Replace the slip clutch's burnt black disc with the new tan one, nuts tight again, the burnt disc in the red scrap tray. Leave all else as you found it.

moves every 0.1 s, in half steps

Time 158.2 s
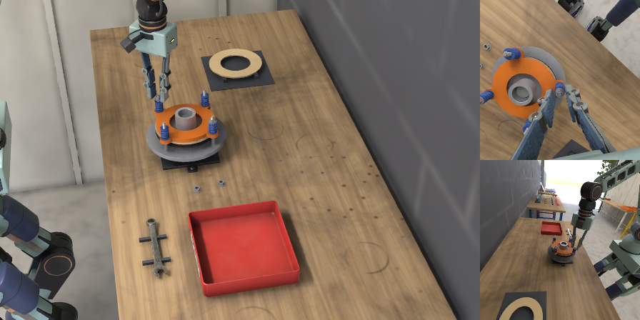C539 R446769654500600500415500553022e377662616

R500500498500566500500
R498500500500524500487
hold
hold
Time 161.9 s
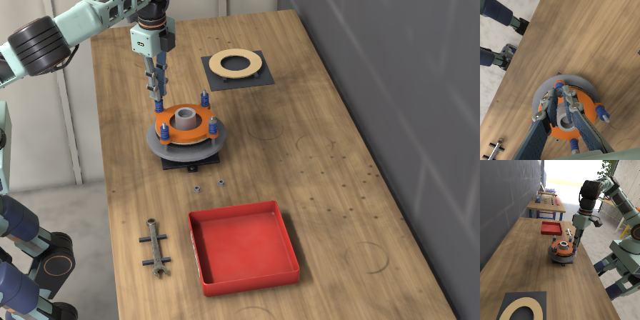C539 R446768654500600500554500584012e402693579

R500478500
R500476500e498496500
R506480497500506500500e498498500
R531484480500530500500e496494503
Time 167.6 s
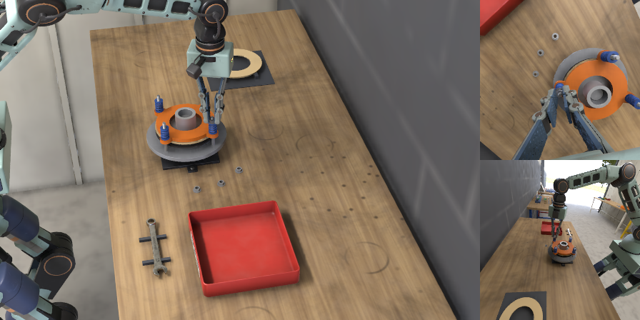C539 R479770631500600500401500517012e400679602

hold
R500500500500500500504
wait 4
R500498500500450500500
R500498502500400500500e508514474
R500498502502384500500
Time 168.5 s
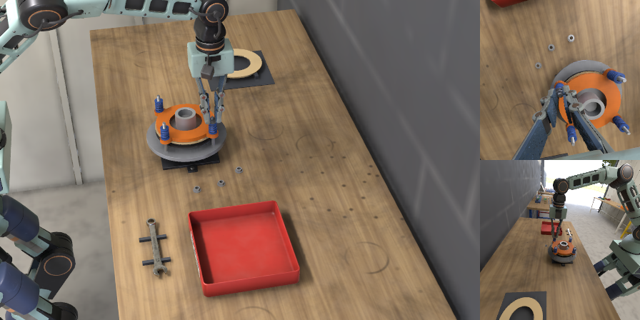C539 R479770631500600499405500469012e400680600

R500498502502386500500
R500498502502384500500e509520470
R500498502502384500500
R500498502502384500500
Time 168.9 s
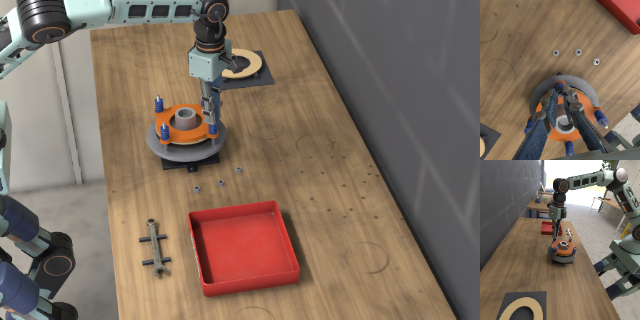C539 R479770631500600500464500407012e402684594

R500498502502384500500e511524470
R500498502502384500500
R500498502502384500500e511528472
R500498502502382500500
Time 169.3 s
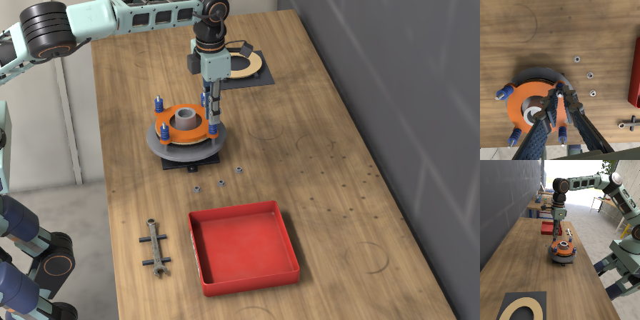C539 R479770631500600500549500413012e404690588

R500498502502382500500
R500498502502384498500e510528476
R500498502502384498500
R500498502502384500500e511530480
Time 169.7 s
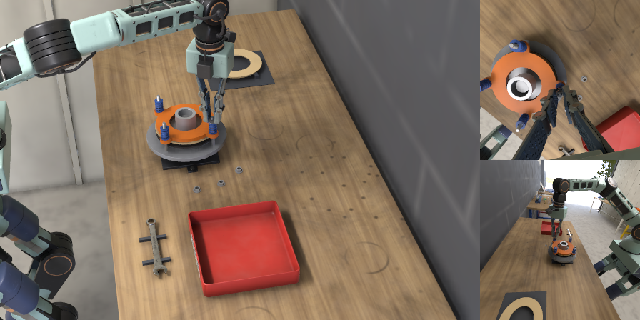C539 R479770631500600500599500483012e406695583

R500496502500384500500
R500496502502382498500e511530484
R500496502502382498500
R502498502502384500500e512530488
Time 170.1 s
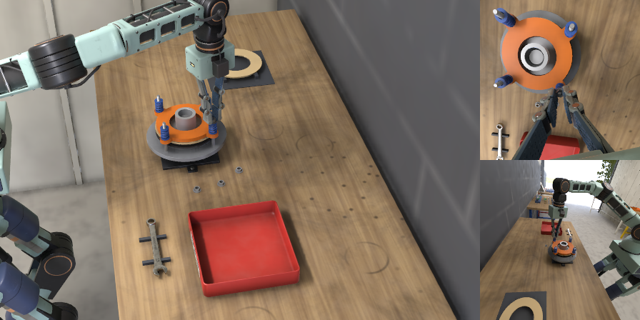C539 R479770631500600500575500566013e409702579

R502498502500392500510
R502498502502432498509
hold
R500500500500498500500
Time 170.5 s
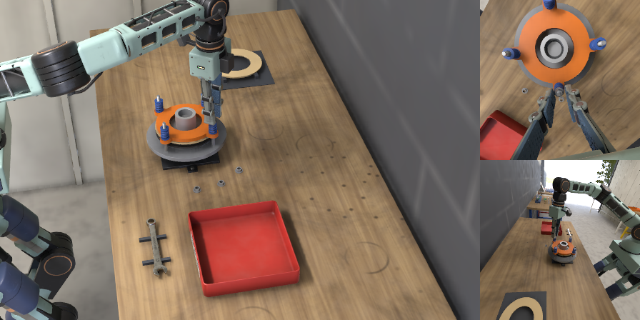C539 R479769632500600500542500591022e410705578

R500500500500508500500
R498500500500550500500e498494502
R498500498500594502500
R500502500500612502500
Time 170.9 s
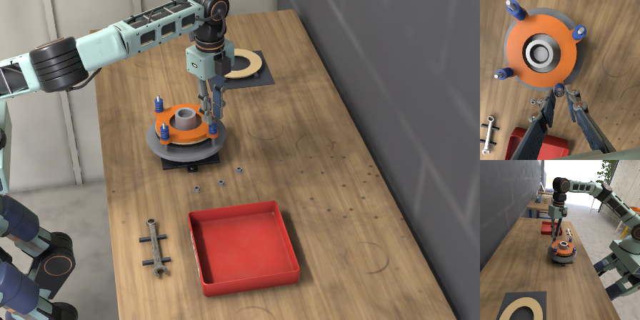C539 R479769631500600500579500561022e409703579

R500500500498616502500e490472514
R500500500498618502500
R500500500500618500500e491474516
R500500500500618500500
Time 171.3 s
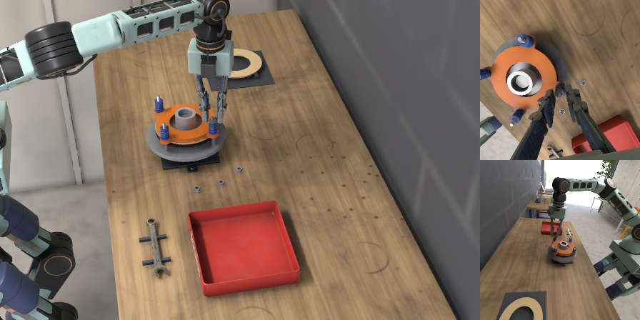C539 R479769632500600500597500477022e407697582

R500500498500618500500
R500500500500618500500e489472520
R498500502500616502500
R500500500500616502500e492476522
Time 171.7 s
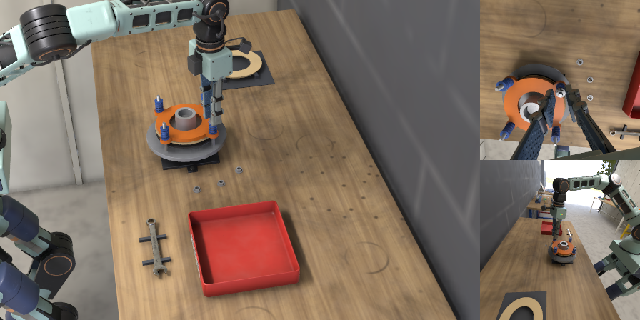C539 R479769632500600500542500409022e405690587

R500500500500616500500
R500500498498616500500e490476524
R500500500498618500500
R500500500500618500500
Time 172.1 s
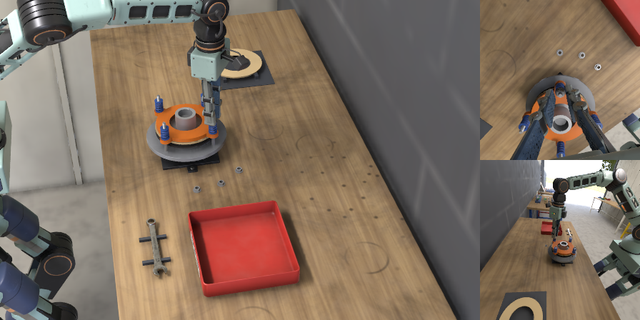C539 R479769632500600500456500410022e402685593

R500500500500618500500e490482526
R500500500500616500500
R500500500500616502500
R500498500500616500500e494484525
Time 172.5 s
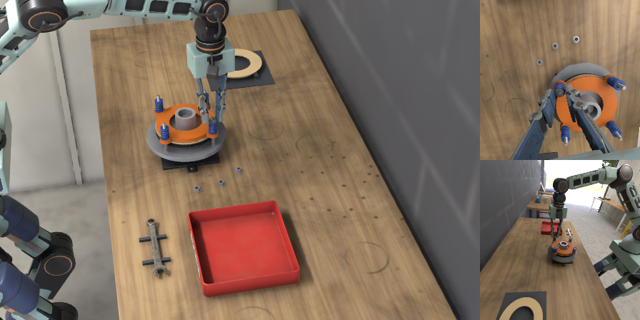C539 R479769632500600500402500478022e400681599

R500500500498618500500
R498502498498616500500
R500500500500618500500e492488526
R500500500500616500500
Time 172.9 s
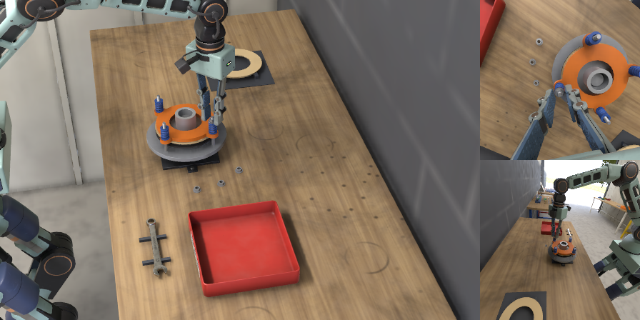C539 R479769631500600500422500562022e399678605

R502500498498608500500
R500500502498568500500
R500500500500522500487
hold
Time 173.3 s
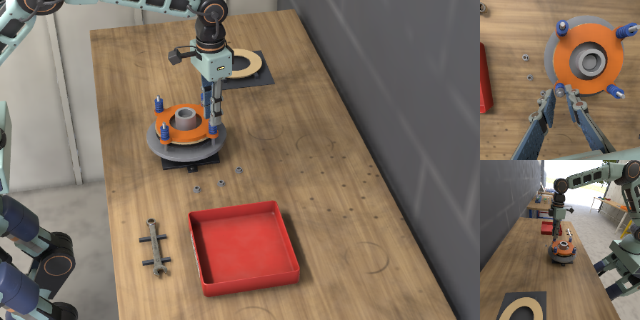C539 R479769631500600500453500589019e398677609

R500500500500500500500
hold
R500498500500492500500
R500498500500450500500
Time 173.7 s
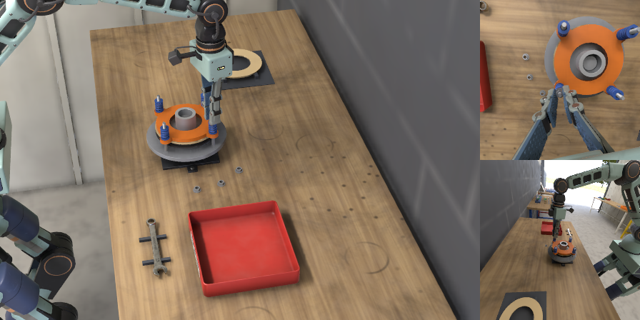C539 R479769632500600500447500585013e398677609

R500498500500406500495
R500498500502388500504
R500498500502384500500e504510467
R500498500502384500500
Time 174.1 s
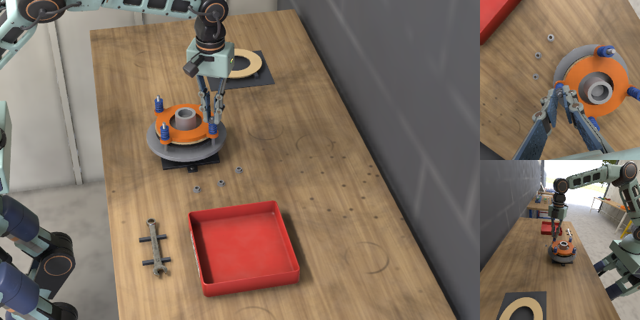C539 R479769631500600499401500516012e399678604

R500498500502382500500
R500498500502382500500e507516468
R500498502502382500500
R500498502502384500500
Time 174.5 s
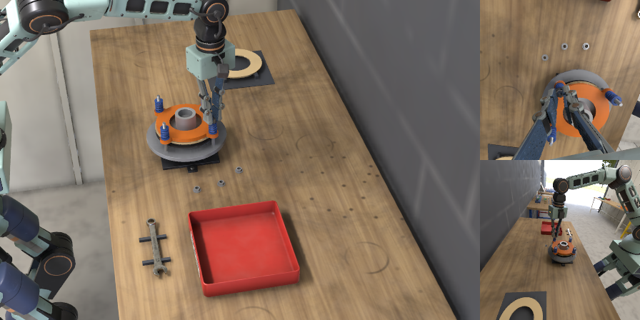C539 R479769631500600500426500433012e401681598

R500498502502382500500e509520468
R500498502502382500500
R500498502502382500500
R500498502502384500500e509524472
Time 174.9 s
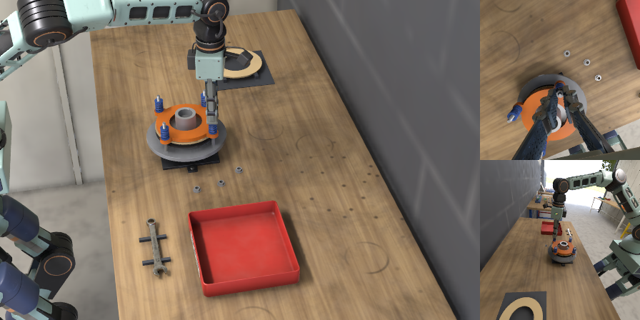C539 R479769631500600500506500400012e403685592

R500496502502384500500
R500496502502382500500e511528472
R500496502502384498500
R500498502502384498500e510528476
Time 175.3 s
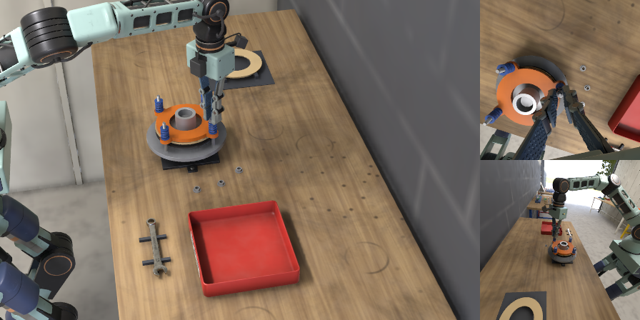C539 R479769631500600500581500442013e405691586

R500496502502384500500
R500498502500382500500e513530481
R500498502500382498500
R500498502502384498500e511528482
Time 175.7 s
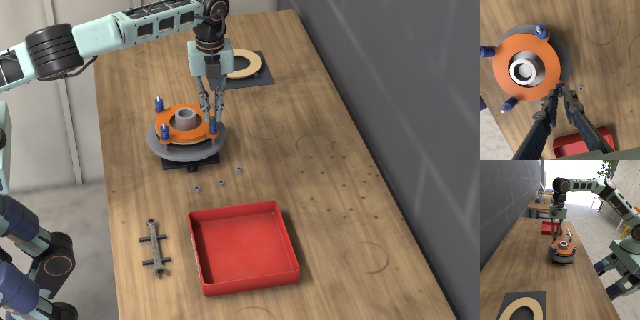C539 R479769631500600499596500526013e407697582

R502498502502382500500
R502498502502382500500e512530486
R502498502502392498510
R502498502502432498509
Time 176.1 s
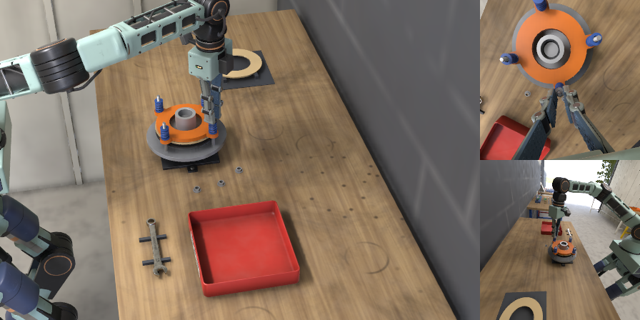C539 R480769631500600500547500589018e410704579

R500500502500476500500
hold
hold
hold
R500500500500550500500e496492503
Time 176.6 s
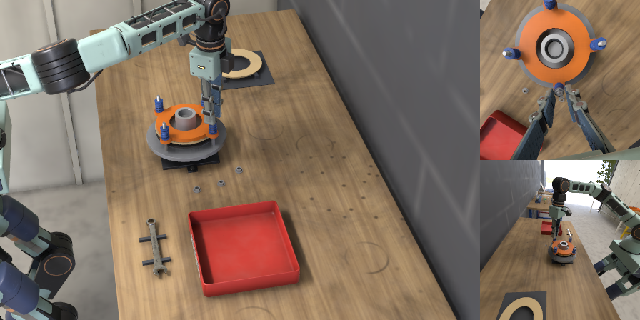C539 R479769632500600500542500591022e410704579

R500500500500600500500
R498500500500618500500e490474512
R498498500500618502500
R500500500500616502500
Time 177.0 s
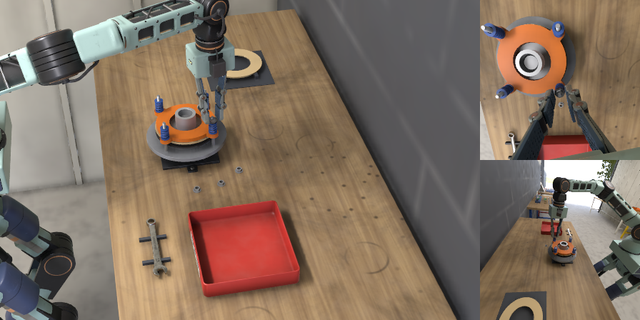C539 R479769631500600500595500531022e408699581

R500500500500616500500e491472518
R500500500500618500500
R500500498500620502500e491474520
R500500500498616502500
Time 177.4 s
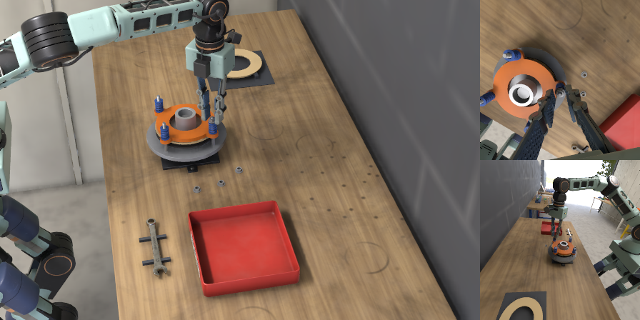C539 R479769631500600500584500445022e405692585

R500500500498616500500e492474524
R500498500500618500500
R500500500500618500500
R500500500500618500500e490478526
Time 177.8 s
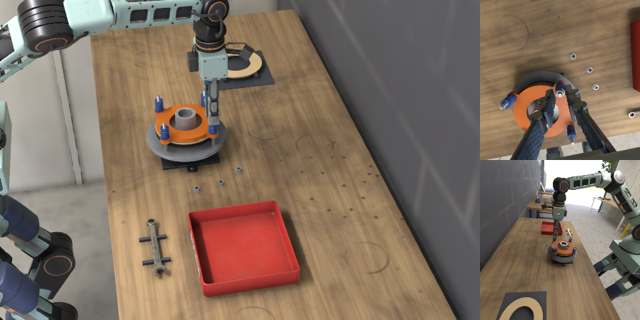C539 R479769631500600500510500401022e403686591

R500500500500616500500
R500500498500618500500
R500500500500618502500e494482525
R500500500500616502500
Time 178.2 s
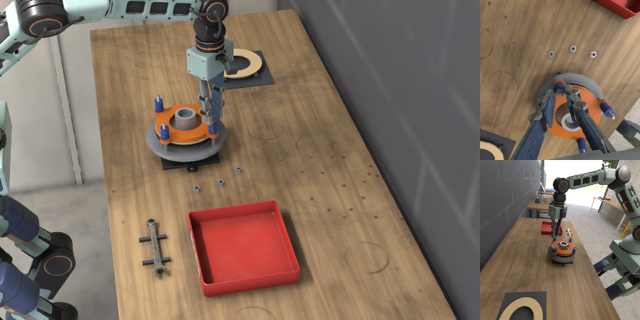C539 R479769632500600500429500430022e401682597

R500502498498616500500e494484525
R500500500498616500500
R500500500498618500500
R500500500498618500500e493488528
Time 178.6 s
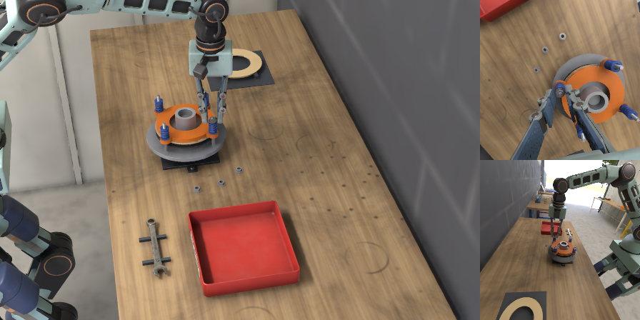C539 R479769631500600500401500511022e400679603

R500500502500618500500
R500500500500616500500
R500498500498610500500e494490523
R500500500498568500500
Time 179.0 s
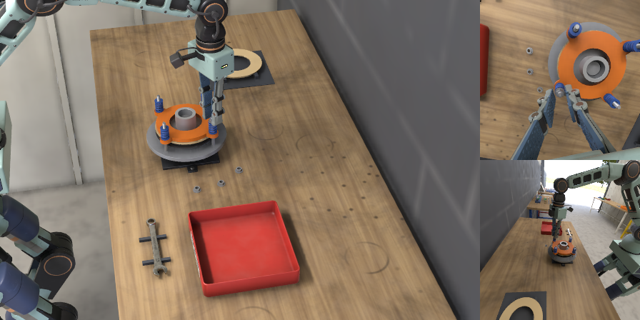C539 R479769632500600500445500583022e398676609

R502500498500522500487
R500500500
hold
hold
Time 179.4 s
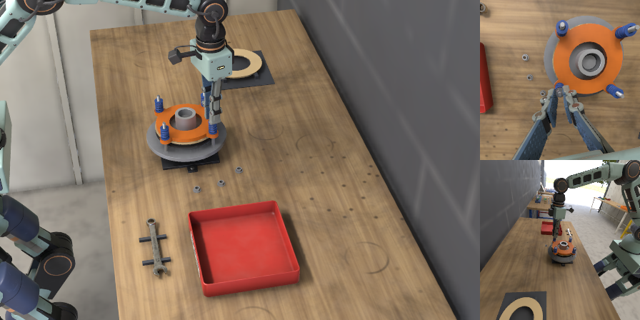C539 R479769632500600500453500588013e398676609

R500500500500492500500
R500500500500450500500
R500500500500406500495
R500500500502386500504e503510473
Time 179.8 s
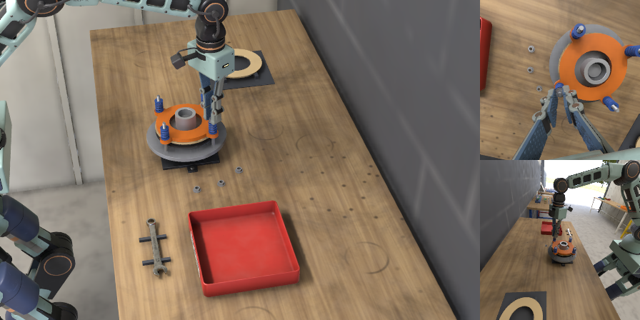C539 R479769632500600500425500566012e399677608

R500500500502382500500
R500498500502382500500e505512469
R500498500502384500500
R500498500502384500500e507516468
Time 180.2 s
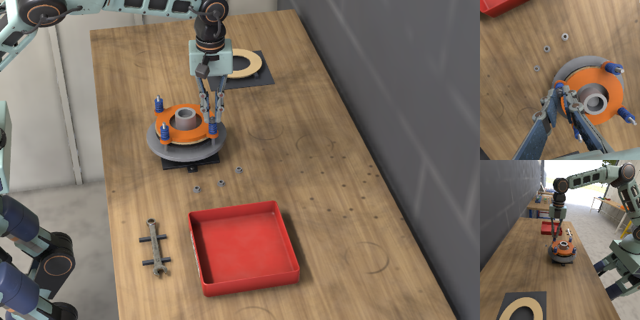C539 R479769632500600500402500483012e400680601

R500498500502382500500
R500498500502382500500
R500498500502382500500e509520470
R502498502502384500500
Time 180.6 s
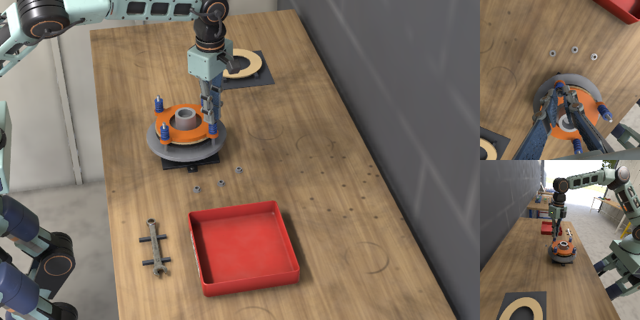C539 R479769631500600500452500412012e402683595

R502498502502384500500e511524470
R502498502502384498500
R500498502502382498500e509524472
R500498502502382498500
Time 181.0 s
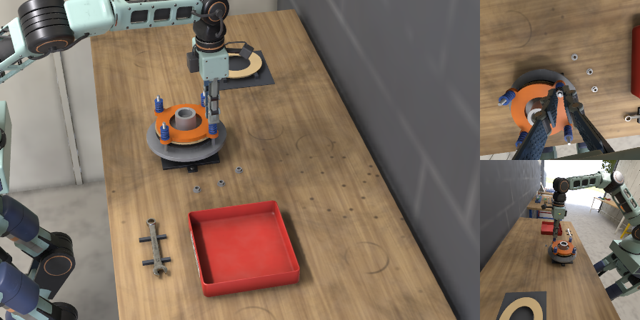C539 R479769631500600500538500408012e404689589

R502498502502384500500
R502498502502384500500e512530478
R502498502502384500500
R500498502502382498500e513530479
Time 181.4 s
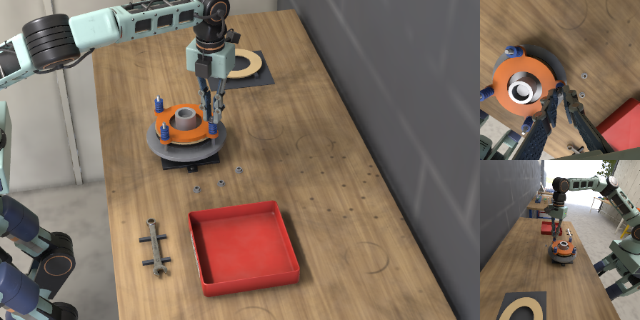C539 R479769631499600500596501471012e406695584

R500498502502382498500
R500496502502384498500e513528483
R500496502500382498500
R500498502502382498500e512528488
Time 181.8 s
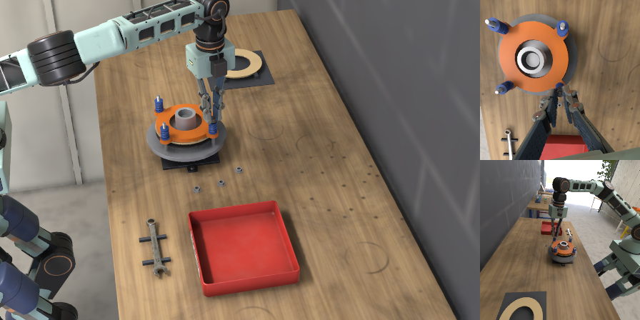C539 R479769631500600500582500557013e408701580

R500498502502390500510
R500498502502432500509
R500500502500476500500
hold
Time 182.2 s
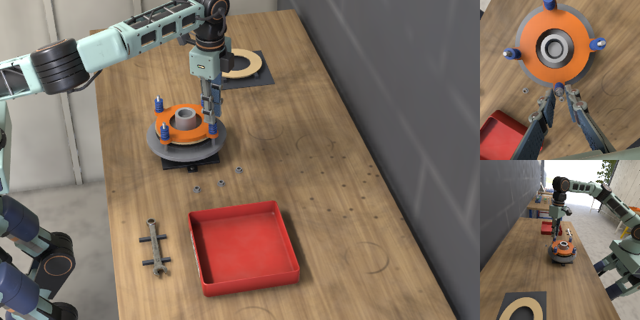C539 R479769631500600500542500591022e410704579

hold
hold
R500500500500550500500e496492501
R500500500500600500500
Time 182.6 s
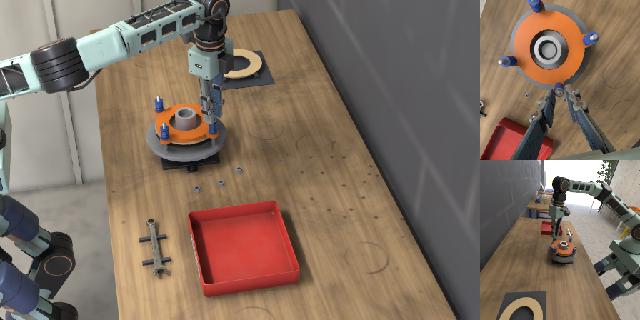C539 R479769632500600500564500577022e410703579

R498500500500616500500e492474512
R500500500500616502500
R500500500500616502500
R500500500498618500500e489472518
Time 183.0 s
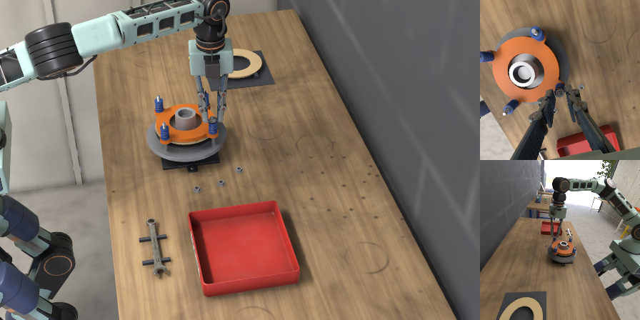C539 R479769632500600500600500498022e407697582

R500498500498616500500
R500500500500616500500
R500500500500618500500e489474518
R500500500500618502500
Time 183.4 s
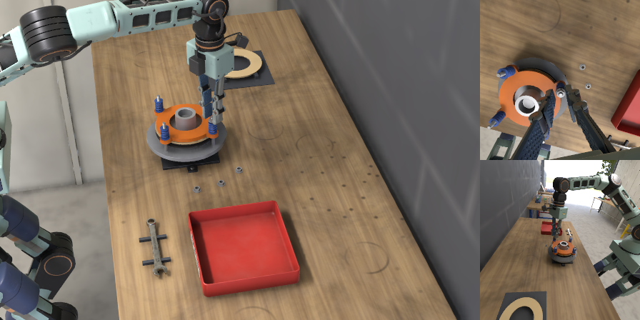C539 R479769632500600500562500421022e405691587

R502500498500618502500
R500500500500618500500e488474524
R498500500500616500500
R500500498498616500500e490480524
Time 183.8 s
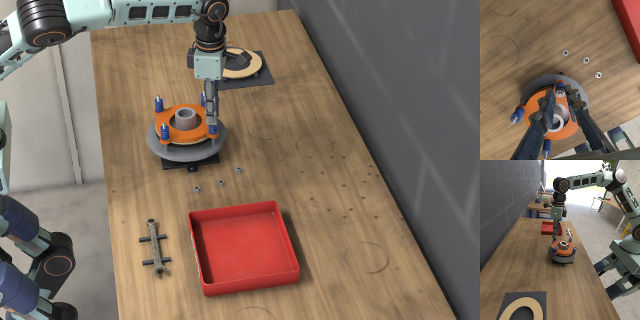C539 R479769631500600500477500403022e402685592

R500500500498616500500
R500500500500616500500
R500500500500618500500e492482526
R500500500500618500500
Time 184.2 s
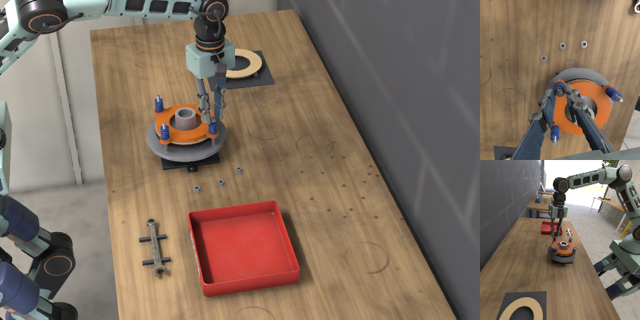C539 R479769631500600500410500457022e401681598

R500500500500618500500
R500500500500618500500e495486527
R500500500498616500500
R500500500498616500500
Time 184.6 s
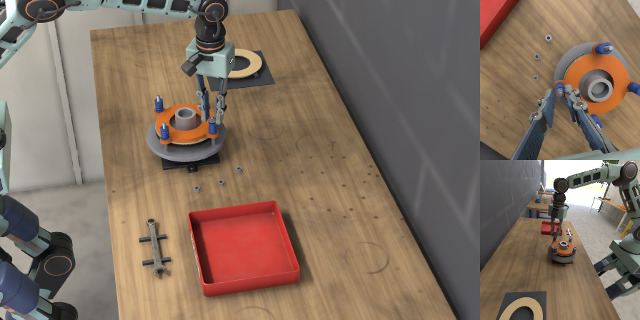C539 R479769631500600500410500543022e399678605

R500498500500618500500e494492525
R500500500500608500500
R500500498500566500500
R500500500500524500487
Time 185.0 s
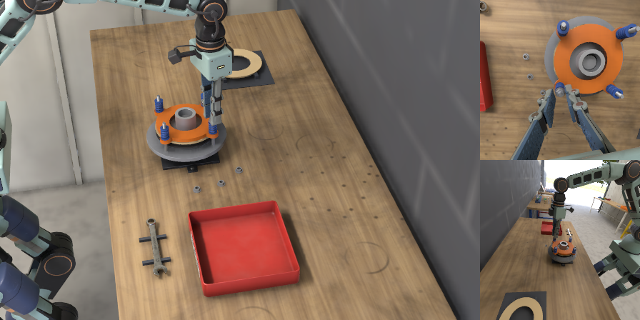C539 R479769632500600500453500588022e398676610

hold
hold
hold
R500500500500490500500
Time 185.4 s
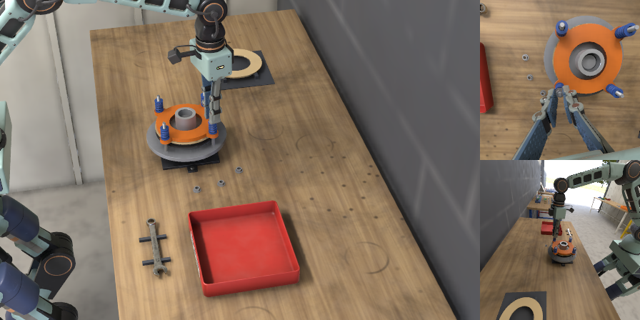C539 R479769632500600500453500588013e398676610

R500500500500450500495
R500500500500406500504e506508475
R500500500500386500500
R500498500502382500500
